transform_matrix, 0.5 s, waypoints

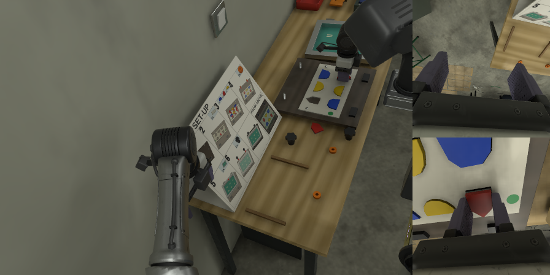R 373 -619 52, 0 0 -100, 0 -100 0, 32. L 521 160 341, 0 0 -100, 0 -100 0, 94. Base. Camera 169 467 1041, 43 -49 -75, -87 -46 -20
right matrix: 1.000 0.002 -0.001 0.373 0.002 -1.000 0.003 -0.619 -0.001 -0.003 -1.000 0.052; gripper: 0.032
left matrix: 1.000 0.000 0.000 0.521 0.000 -1.000 0.000 0.160 0.000 0.000 -1.000 0.341; gripper: 0.094
base: 0.000 0.000 0.000

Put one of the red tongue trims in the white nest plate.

right matrix: 1.000 0.002 -0.001 0.373 0.002 -1.000 0.004 -0.619 -0.001 -0.004 -1.000 0.049; gripper: 0.023
